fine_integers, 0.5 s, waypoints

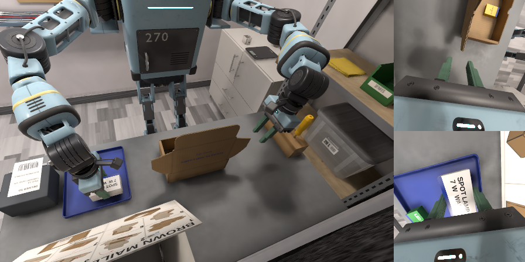R 574 -340 44, 1 14 -99, 100 0 1, 57. L 617 167 200, -3 -27 -96, -100 2 2, 34. Base. Camera 904 -222 673, -57 31 -76, 34 93 12
57395,-34017,4365,-21527,-21505,-1621,5744,61717,16687,20046,20465,-20877,2573,3351,0,0,0

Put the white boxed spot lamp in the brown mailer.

56021,-31631,12610,-24281,-18424,-1885,5250,61674,16730,20122,20470,-20880,2588,3351,18,9,0
